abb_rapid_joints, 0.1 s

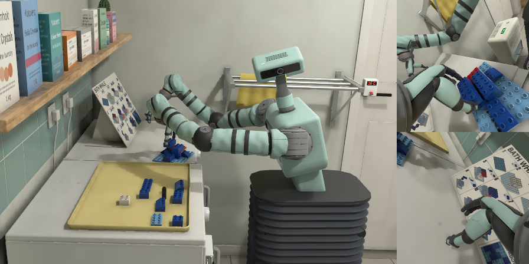R joints 65 48 17 73 99 -129 16, 639 -414 926, -1 0 -100, 86 51 -1, 64, tips 13 1 104, 18 78 105, 3 78 105. L joints 104 18 -53 54 136 -100 -23, 561 -111 922, 0 0 -100, 35 94 0, 39, tips 13 -5 104, 13 -75 106, 6 -37 53. Torso joints 126. Base. Camera 497 1696 1527, -3 -95 -30, -100 2 4
T_ROB_R: MoveAbsJ [65.3,48.0,16.9,72.5,98.8,-129.1,16.4], vmax, fine, tool0;
T_ROB_R: g_MoveTo 64.1;
T_ROB_R: Set_thumb [13.0,0.8,104.1];
T_ROB_R: Set_index [18.1,77.5,105.5];
T_ROB_R: Set_middle [3.3,77.6,105.2];
T_ROB_L: MoveAbsJ [104.2,18.1,-52.7,54.4,135.7,-99.7,-22.8], vmax, fine, tool0;
T_ROB_L: g_MoveTo 38.8;
T_ROB_L: Set_thumb [12.7,-4.8,104.4];
T_ROB_L: Set_index [13.2,-75.1,105.6];
T_ROB_L: Set_middle [5.5,-37.4,53.2];
Set_torso [125.6];
Set_base [0.0,0.0,0.0];

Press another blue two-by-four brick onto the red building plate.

T_ROB_R: MoveAbsJ [65.3,48.0,16.9,72.6,98.8,-129.1,16.4], vmax, fine, tool0;
T_ROB_R: g_MoveTo 64.3;
T_ROB_R: Set_thumb [12.3,0.3,103.9];
T_ROB_R: Set_middle [3.3,77.4,105.2];
T_ROB_L: MoveAbsJ [102.5,18.5,-52.9,56.5,134.3,-98.4,-22.9], vmax, fine, tool0;
T_ROB_L: g_MoveTo 23.5;
T_ROB_L: Set_thumb [13.7,-25.2,103.4];
T_ROB_L: Set_index [14.3,-54.3,104.4];
T_ROB_L: Set_middle [5.5,-37.5,53.2];
Set_base [0.0,-0.1,0.0];
